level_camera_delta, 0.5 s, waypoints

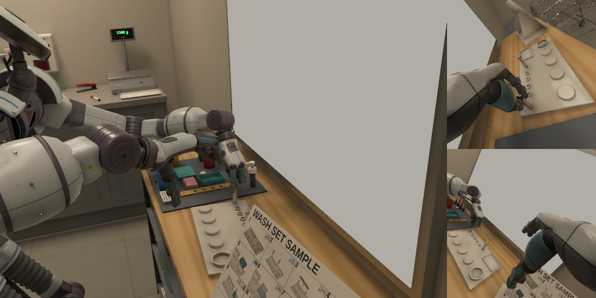R -88 413 887, 34 88 32, 65 -47 60, 119, tips 21 -14 152, 30 130 154, 6 130 155. L 1 677 1368, 2 100 -2, -45 3 89, 0, tips 10 -49 154, 35 -70 155, 9 -55 87. Base. Camera 762, -2 36 93, 100 5 0

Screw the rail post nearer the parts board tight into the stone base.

R500501500500501501500t500500500i500500500m500500500 L501501500500500500508t510510500i490490500m500500499 B500500500
